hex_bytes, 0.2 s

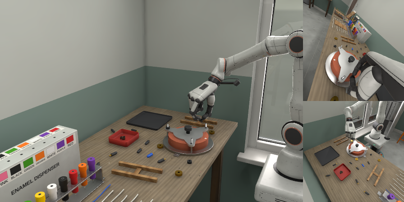R 236 559 1318, -6 100 -3, -87 -7 -49, 3, tips 25 48 155, 26 82 157, 9 64 89, -14 61 80, -31 59 72. Base. Camera 648, 0 33 95, 100 1 0

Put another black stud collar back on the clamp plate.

89A7C17C280E7F97F6FFF800800800800800800800800800800800800800800800800800800
